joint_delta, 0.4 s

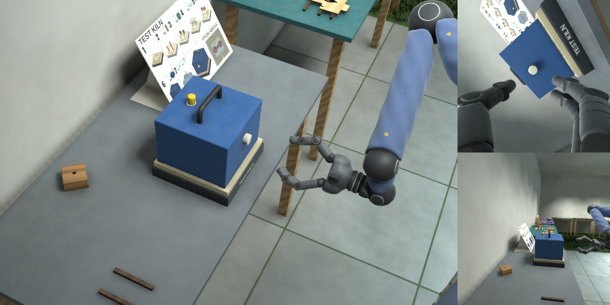R joints 103 27 -127 140 -58 -104 40, 694 -49 971, 97 25 0, -17 65 -74, 69, tips 0 -47 177, 15 45 178, -15 45 178. Torso joints 571. Base. Camera 138 933 2164, 42 -54 -73, -75 -66 5

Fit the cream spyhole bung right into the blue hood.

R496507502513505488487501t500500500i500501500m500501500 B500500500
